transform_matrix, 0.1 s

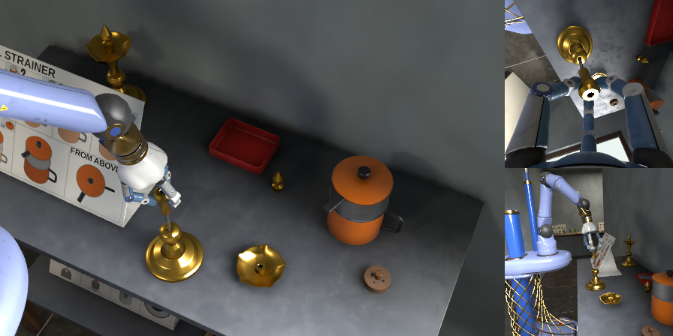R 379 -279 231, 17 -17 -97, 70 -67 24, 26, tips 0 -21 146, 18 10 146, -18 10 146. Base. Camera -218 -765 1296, 54 27 -79, 44 -90 -1
matrix: 0.691 0.702 0.172 0.379 0.723 -0.670 -0.172 -0.279 -0.005 0.243 -0.970 0.231; gripper: 0.026; thumb: 0.000 -0.021 0.146; index: 0.018 0.010 0.146; middle: -0.018 0.010 0.146
base: 0.000 0.000 0.000

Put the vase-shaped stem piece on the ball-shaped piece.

matrix: 0.691 0.702 0.174 0.378 0.723 -0.669 -0.173 -0.278 -0.005 0.246 -0.969 0.203; gripper: 0.011; thumb: 0.000 -0.007 0.140; index: 0.000 0.000 0.136; middle: -0.001 0.001 0.137
